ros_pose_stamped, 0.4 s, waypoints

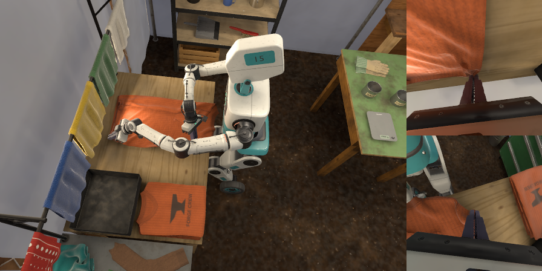R 292 189 879, -18 37 -91, 48 84 25, 3. L 794 188 835, 69 0 -72, -1 100 0, 3. Base. Camera 264 866 2304, -1 -46 -89, -99 -9 6
right_pose: {position: {x: 0.2918, y: 0.1894, z: 0.8792}, orientation: {x: -0.230, y: -0.950, z: -0.162, w: 0.135}}
right_gripper: {position: 0.0033}
left_pose: {position: {x: 0.7944, y: 0.1876, z: 0.8354}, orientation: {x: -0.004, y: 0.928, z: 0.000, w: 0.373}}
left_gripper: {position: 0.0032}
base: {forward: 0.0000, left: 0.0000, turn_left: 0.000}

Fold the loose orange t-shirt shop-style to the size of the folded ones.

right_pose: {position: {x: 0.2905, y: 0.1569, z: 0.9118}, orientation: {x: -0.146, y: -0.966, z: -0.189, w: 0.094}}
right_gripper: {position: 0.0049}
left_pose: {position: {x: 0.7944, y: 0.1651, z: 0.8579}, orientation: {x: 0.002, y: 0.928, z: 0.002, w: 0.374}}
left_gripper: {position: 0.0058}
